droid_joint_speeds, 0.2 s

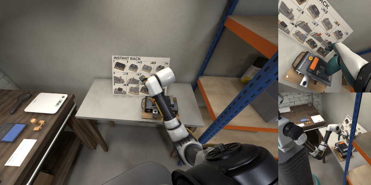R joints 17 18 113 -1 -96 29, 478 -360 1024, 2 -2 -100, 87 -49 3, 80, tips 15 -1 124, 24 94 125, 6 94 125, -10 40 66, -22 39 59. Torso joints 432. Base. Head -26 46. Camera 65 -39 1537, 63 -30 -72, -44 -90 0

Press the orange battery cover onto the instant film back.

[0.07, -0.14, -0.06, -0.12, -0.10, 0.07, 0.17, 0.000, 0.000, 0.000, 0.000, 0.000, 0.000, 0.000, 0.000, 0.000, 0.000, 0.000, 0.000, 0.000, 0.000, 0.000, 0.000, 0.000, 0.000, 0.00, 0.00, 0.00]
